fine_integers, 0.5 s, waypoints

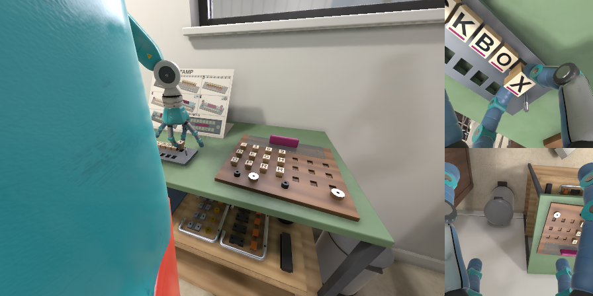R 450 -108 410, 0 0 -100, 0 100 0, 126, tips 0 -73 123, 72 0 123, 0 72 123, -72 0 123. L 224 551 49, 1 0 -100, 75 66 0, 18, tips 0 16 123, 95 0 110, 0 -16 123, -83 0 118. Base. Head 60 30. Camera 122 78 290, 43 75 -50, 87 -50 0
44981,-10780,40995,-5,-31366,-19,12610,0,-7256,12322,7237,0,12328,0,7238,12328,-7238,0,12328,22379,55076,4868,12958,28544,4,1802,0,1573,12312,9458,0,10970,0,-1569,12323,-8279,0,11790,0,0,0,10457,5237

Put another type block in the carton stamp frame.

44995,-10768,40987,-4,-31366,-22,12610,0,-7253,12323,7235,0,12329,0,7235,12329,-7235,0,12329,22378,55051,3630,12933,28493,-135,338,0,-142,11353,9500,0,10934,0,966,10767,-8234,0,11811,3,2,-1,10454,5236
